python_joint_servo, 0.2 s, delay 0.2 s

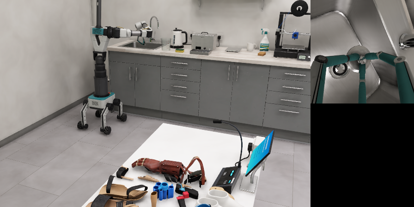R joints 91 48 -74 88 -113 77 -83, 744 -225 177, 51 1 -86, 45 -85 25, 14, tips 0 -14 198, 12 7 199, -11 7 199. Torso joints 260. Base. Camera -3189 -1993 930, 87 35 -35, 38 -93 0
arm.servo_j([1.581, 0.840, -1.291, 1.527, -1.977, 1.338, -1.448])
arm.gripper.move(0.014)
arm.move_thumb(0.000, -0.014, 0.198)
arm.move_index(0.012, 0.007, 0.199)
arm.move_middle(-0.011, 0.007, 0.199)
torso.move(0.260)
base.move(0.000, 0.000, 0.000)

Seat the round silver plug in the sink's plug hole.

arm.servo_j([1.433, 0.978, -1.326, 1.660, -2.040, 1.196, -1.406])
arm.gripper.move(0.000)
arm.move_thumb(0.000, -0.007, 0.196)
arm.move_index(0.002, 0.001, 0.195)
arm.move_middle(-0.001, 0.000, 0.195)
